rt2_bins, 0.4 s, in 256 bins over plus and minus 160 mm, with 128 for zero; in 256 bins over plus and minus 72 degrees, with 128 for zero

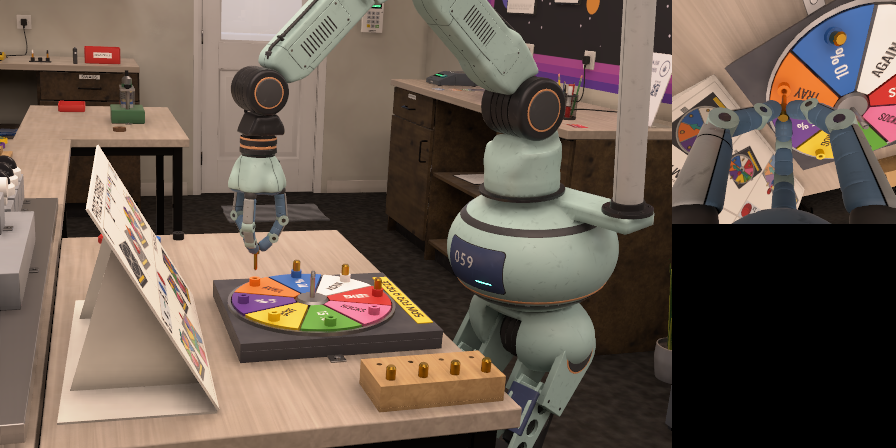R 524 -50 111, 0 0 -100, -24 97 0, 7, tips 0 -12 146, 10 6 146, -11 6 146. Base. Camera 1178 1100 500, -56 -79 -26, -82 57 5

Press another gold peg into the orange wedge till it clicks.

0 128 128 124 128 128 128 249 128 132 126 124 126 125 132 125 124 128 128 128
